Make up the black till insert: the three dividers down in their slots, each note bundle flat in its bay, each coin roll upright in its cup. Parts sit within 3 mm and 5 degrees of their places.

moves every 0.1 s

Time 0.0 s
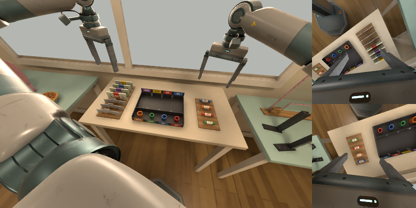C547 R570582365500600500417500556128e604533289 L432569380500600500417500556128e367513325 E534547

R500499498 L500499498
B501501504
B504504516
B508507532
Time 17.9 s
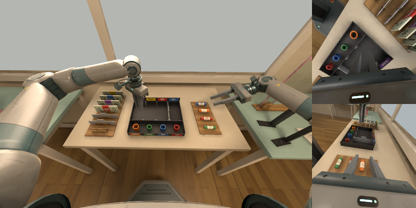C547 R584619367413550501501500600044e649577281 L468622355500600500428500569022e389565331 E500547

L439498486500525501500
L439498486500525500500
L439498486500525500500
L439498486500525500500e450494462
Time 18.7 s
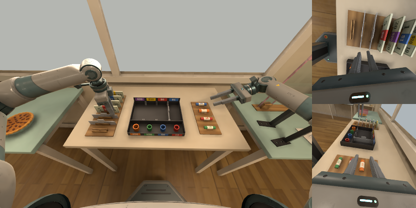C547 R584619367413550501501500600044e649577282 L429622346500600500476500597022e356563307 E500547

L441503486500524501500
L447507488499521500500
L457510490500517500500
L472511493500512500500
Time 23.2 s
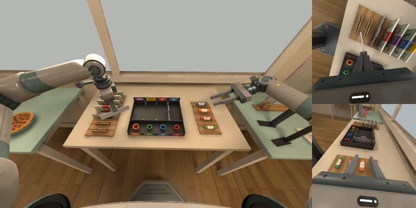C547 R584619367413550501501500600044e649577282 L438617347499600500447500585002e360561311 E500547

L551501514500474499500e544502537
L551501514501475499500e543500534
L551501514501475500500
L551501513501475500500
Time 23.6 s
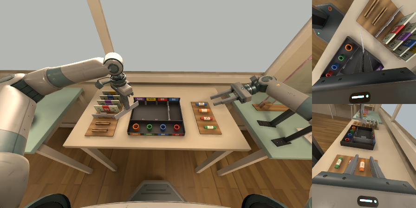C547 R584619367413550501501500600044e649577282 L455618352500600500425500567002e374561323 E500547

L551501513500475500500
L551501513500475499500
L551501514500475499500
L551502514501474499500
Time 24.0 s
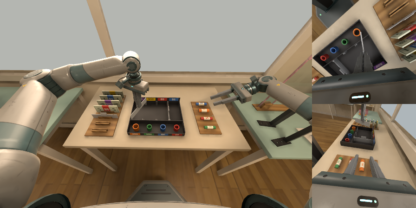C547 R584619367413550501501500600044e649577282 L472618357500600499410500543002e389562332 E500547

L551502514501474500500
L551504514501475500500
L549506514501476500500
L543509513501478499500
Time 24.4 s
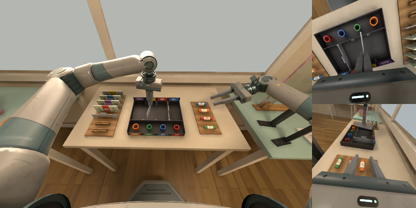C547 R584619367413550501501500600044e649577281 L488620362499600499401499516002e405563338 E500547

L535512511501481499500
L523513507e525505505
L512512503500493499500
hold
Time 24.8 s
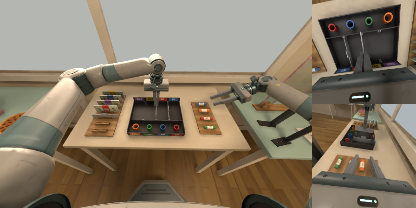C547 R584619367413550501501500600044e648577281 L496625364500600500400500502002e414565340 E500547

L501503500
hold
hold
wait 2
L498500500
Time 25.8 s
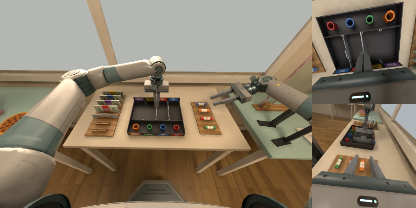C547 R584619367413550501501500600044e649577281 L496627365500600500400500502002e415566340 E500547

L499513500
L499517499
L499520499
L499522499
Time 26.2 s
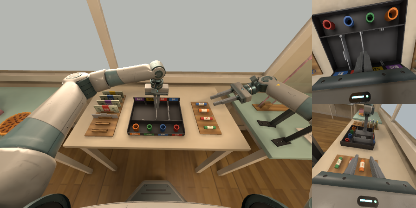C547 R584619367413550501501500600044e649577281 L496633365499600500400499502002e415569339 E500547

L499521499
L499515499
L500510499
hold
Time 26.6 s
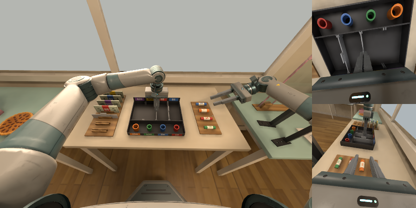C547 R584619367413550501501500600044e649577281 L496638365499600500400499502002e415573339 E500547

hold
L499500499500500499500
hold
hold
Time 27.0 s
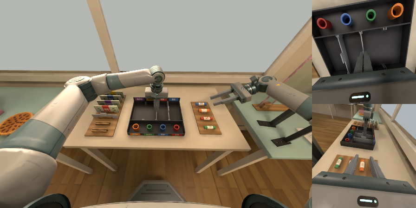C547 R584619367413550501501500600044e649577281 L496639366500600500400500502002e415573339 E500547

hold
L499500499500500500520
hold
hold
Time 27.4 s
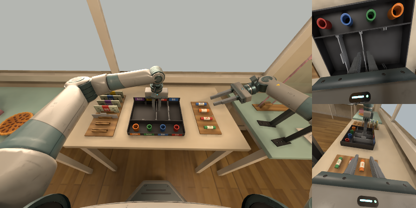C547 R584619367413550501501500600044e648577281 L496639365500600500400500502022e415573339 E500547

hold
L499494499
L499487499
L496477499500502500500
L492467498500505500500
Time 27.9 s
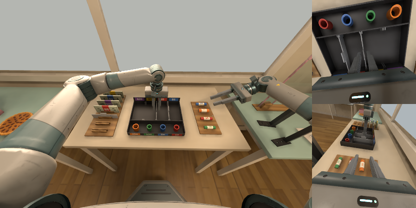C547 R584619367413550501501500600044e649577281 L496636365500600500400500502022e415572339 E500547

L484462497500511500500
L474464496500517500500
L465472494500521500500
L458482493500524500500e462486491
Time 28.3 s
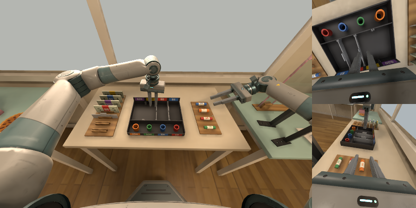C547 R584619367413550501501500600044e648577281 L489625365500600500402500518022e408566338 E500547

L454489493500525500500
L452495493500525500500
L451496493500525500500
L450497493500525500500
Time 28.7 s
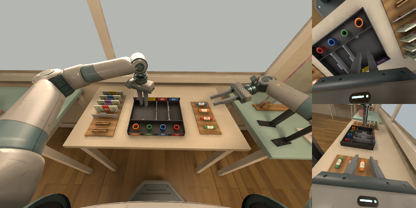C547 R584619367413550501501500600044e649577281 L474622363500600501410500544022e394563334 E500547

L450498493499525501500
L450498492499525501500
L450498492499524501500
L450498492500524500500
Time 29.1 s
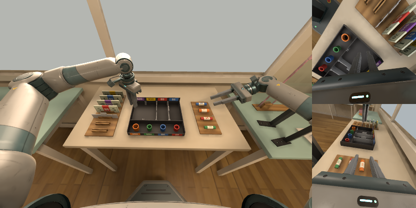C547 R584619367413550501501500600044e649577281 L459622361500600500426500567022e381563327 E500547

L450498493500525500500
L451498493500525500500
L451498493500525500500
L451498493500525500500e466495472
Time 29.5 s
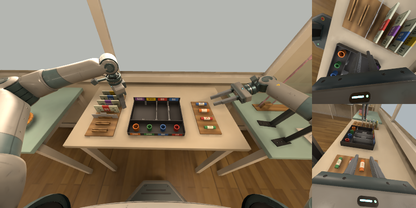C547 R584619367413550501501500600044e649577282 L443621359500600500448500585022e368562319 E500547

L450498493500525501500
L450498492500525501500
L450499492500525500500
L451501493500525500500
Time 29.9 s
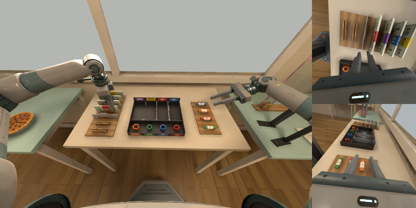C547 R584619367413550501501500600044e649577282 L427621357500600500473500596022e357561309 E500547

L454504493500524500500
L459508494500521500500
L468510495500516501500
L479511497500510501500
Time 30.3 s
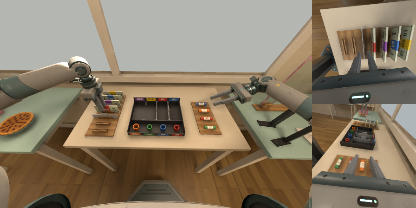C547 R584619367413550501501500600044e649577282 L414623355500600500497500600022e349562299 E500547

L489509498
L496505499500502500500
hold
hold
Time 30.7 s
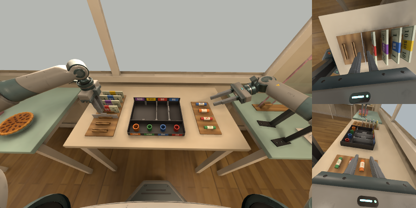C547 R584619367413550501501500600044e649577282 L411626355500600500502500600022e348563297 E500547

hold
L500504499
L500509498
L500518498
L499525499
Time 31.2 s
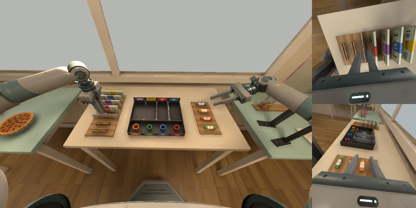C547 R584619367413550501501500600044e649577282 L411628355500600500502500600022e348564297 E500547

L499527499
L500524499e502509501
L500517499e501504501
L500510499
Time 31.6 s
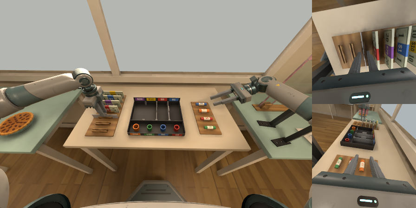C547 R584619367413550501501500600044e649577282 L411636355500600500502500600022e348567297 E500547

L500505499
hold
hold
L499499499500500500478
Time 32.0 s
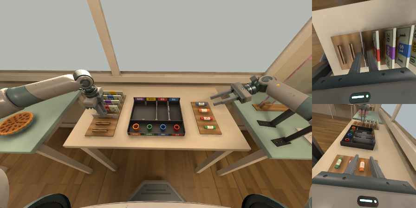C547 R584619367413550501501500600044e649577282 L411638355500600500502500600022e348566297 E500547

hold
hold
hold
L500498499
L500493499
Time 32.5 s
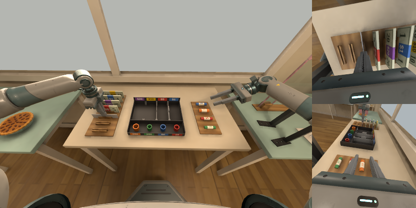C547 R584619367413550501501500600044e649577282 L411637355500600500502500600002e348566297 E500547

L500486499
L503476499500497500500
L506468499500493500500
L512464499500486500500
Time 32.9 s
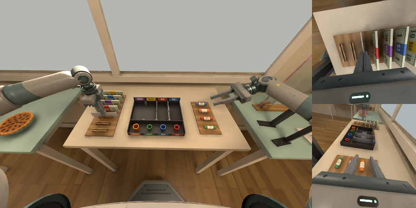C547 R584619367413550501501500600044e649577282 L412631355500600500499500600002e349564298 E500547

L517464499500481500500
L521465499500477500500
L524469499500476500500
L528477501500475500500
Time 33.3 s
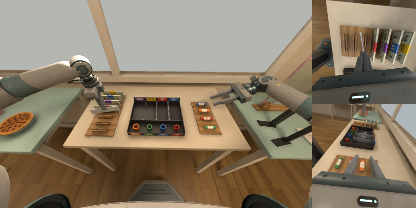C547 R584619367413550501501500600044e649577282 L418620355500600500476500597002e351560302 E500547

L533486502500475500500
L536494504500475500500
L538498505500475500500e527499528
L539501506500475499500e526499526
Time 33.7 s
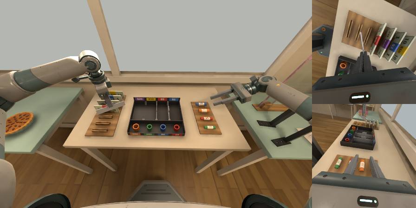C547 R584619367413550501501500600044e649577282 L429617356499600500450500587002e358560310 E500547

L540501506500475499500
L540502506500475499500
L540501506500475500500
L539502506501475500500
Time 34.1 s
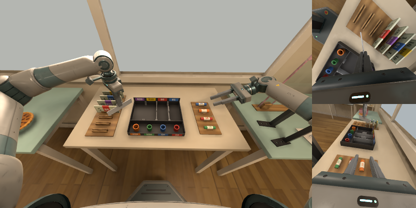C547 R584620367413550501501500600044e649577282 L442618358500600500428500569002e368560318 E500547

L539502505501475500500
L539502505501474499500
L540502505500474499500
L540502506500475499500
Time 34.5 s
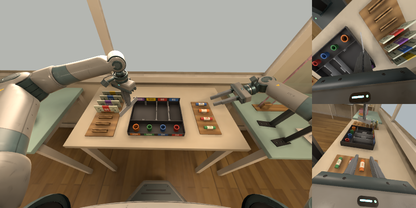C547 R584619367413550501501500600044e649577282 L455619360500600500411500546002e378561326 E500547

L539503507500475500500
L539504507500475500500
L538506507501475500500
L534508507501478500500e533503515
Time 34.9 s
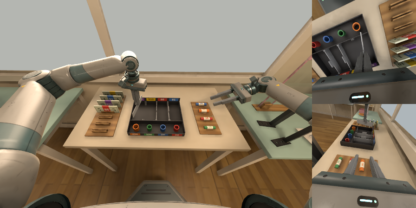C547 R584620367413550501501500600044e649577281 L468621363500600500402500519002e389563332 E500547

L528511505501482499500
L518512504500488499500
L509511501500493499500
hold
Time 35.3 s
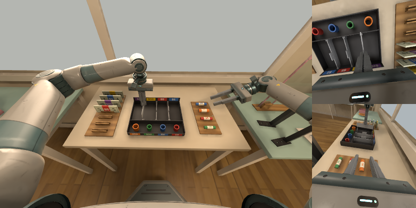C547 R584619367413550501501500600044e649577281 L475624365500600500400500503002e396564335 E500547

L500503499
hold
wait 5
L498499499
hold
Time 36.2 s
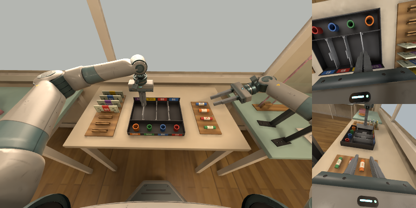C547 R584619367413550501501500600044e649577281 L476625365500600500400500502002e396564335 E500547

hold
hold
L499501500
L499503501
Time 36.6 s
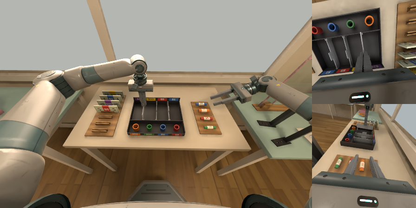C547 R584619367413550501501500600044e649577281 L475625365500600500400500502002e396564334 E500547

L499506501
L499508501
L499511501
L499513500
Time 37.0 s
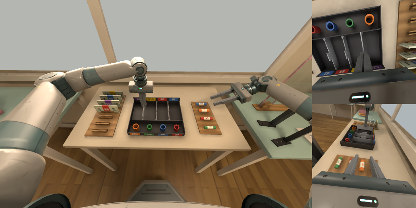C547 R584619367413550501501500600044e649577281 L475628365500600500400500502002e396566334 E500547

L499517500
L499520499
L499522499
L499521499
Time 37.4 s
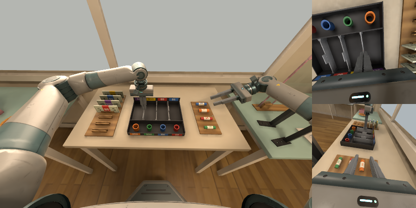C547 R584619367413550501501500600044e649577281 L475635366500600500400500502002e396570334 E500547

L499516499
L499510499
L499505499
hold
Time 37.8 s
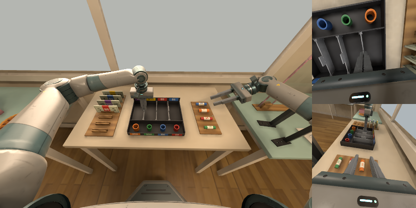C547 R584619367413550501501500600044e649577282 L475638366500600500400500502002e396572334 E500547

hold
hold
L499501499500500500520
hold
hold
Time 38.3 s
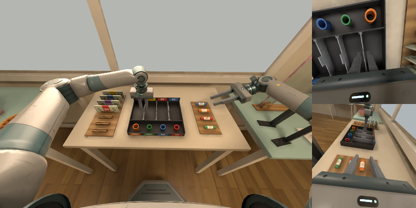C547 R584619367413550501501500600044e649577282 L475639366500600500400500502022e396573333 E500547

hold
L499497499
L499491499
L498483499500501500500
L495472501500504500500
